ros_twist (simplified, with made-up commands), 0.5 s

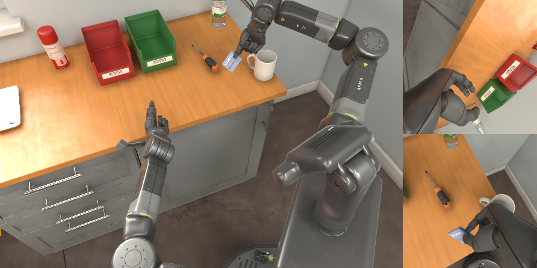R 410 -547 162, 37 47 -80, -5 -85 -52, 0, tips 15 39 125, 16 57 126, 6 44 65, -10 43 57, -22 41 52. L 598 -248 111, 45 -87 20, -24 10 97, 30, tips 15 -24 124, 24 -69 125, 6 -69 126, -10 -40 66, -22 -39 60. Camera 156 308 902, 25 -53 -81, -92 -40 -3

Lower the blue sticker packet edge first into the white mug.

right_twist: {linear: {x: -0.090, y: -0.116, z: 0.030}, angular: {x: -0.56, y: 0.34, z: 0.25}}
right_gripper: {position: 0.000}
right_thumb: {thumb_x: 0.000, thumb_y: 0.000, thumb_z: 0.000}
right_index: {index_x: 0.000, index_y: 0.000, index_z: 0.000}
right_middle: {middle_x: 0.000, middle_y: 0.000, middle_z: 0.000}
right_ring: {ring_x: 0.000, ring_y: 0.000, ring_z: 0.000}
right_little: {little_x: 0.000, little_y: 0.000, little_z: 0.000}
left_twist: {linear: {x: 0.000, y: 0.000, z: 0.000}, angular: {x: 0.00, y: 0.00, z: 0.00}}
left_gripper: {position: 0.030}
left_thumb: {thumb_x: 0.000, thumb_y: 0.000, thumb_z: 0.000}
left_index: {index_x: 0.000, index_y: 0.000, index_z: 0.000}
left_middle: {middle_x: 0.000, middle_y: 0.000, middle_z: 0.000}
left_ring: {ring_x: 0.000, ring_y: 0.000, ring_z: 0.000}
left_little: {little_x: 0.000, little_y: 0.000, little_z: 0.000}
